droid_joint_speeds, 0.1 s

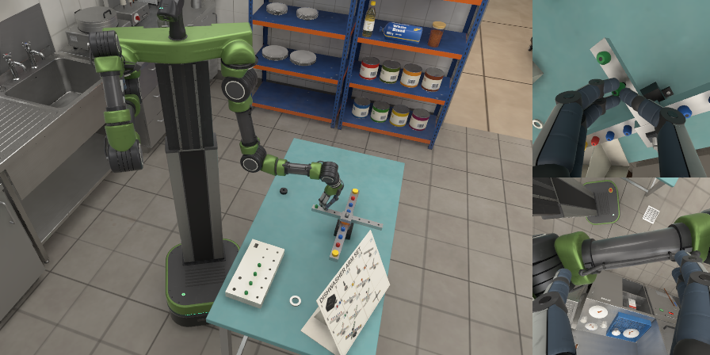R joints -4 81 128 -3 111 2, 253 -201 1659, 0 0 -100, 100 0 0, 126, tips 0 -75 146, 12 74 147, -12 74 147. L joints 64 4 95 -22 -79 -133, 243 612 992, 4 -18 -98, -35 92 -18, 0, tips 0 7 142, 12 -11 146, -12 -8 146. Torso joints 844. Base. Camera 1565 55 2451, -72 14 -68, 16 99 3

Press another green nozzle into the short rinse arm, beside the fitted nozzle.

[0.00, 0.00, 0.00, 0.00, 0.00, 0.00, 0.00, 0.000, 0.000, 0.000, 0.000, 0.000, 0.000, 0.000, 0.000, 0.000, 0.00, 0.00, 0.03, 0.00, -0.03, -0.02, 1.00, 0.000, 0.000, 0.000, 0.000, 0.000, 0.000, 0.000, 0.000, 0.000, 0.000, 0.000, 0.000, 0.00]
